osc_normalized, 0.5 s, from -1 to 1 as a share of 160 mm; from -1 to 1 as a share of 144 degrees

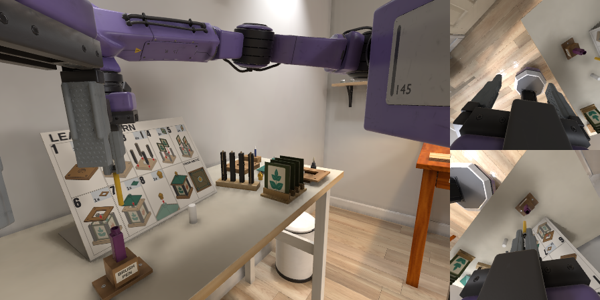R 632 -53 215, -1 -1 -100, 98 20 -1, 8. L 561 176 276, 0 0 -100, 0 -100 0, 94. Base. Camera 442 328 319, -1 -98 -22, -100 2 -5

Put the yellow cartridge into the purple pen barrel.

[0.019, 0.037, -0.095, 0.000, 0.000, 0.000, 0.99, 0.000, 0.000, 0.000, 0.000, 0.000, 0.000, -1.00, 0.000, 0.000, 0.000]
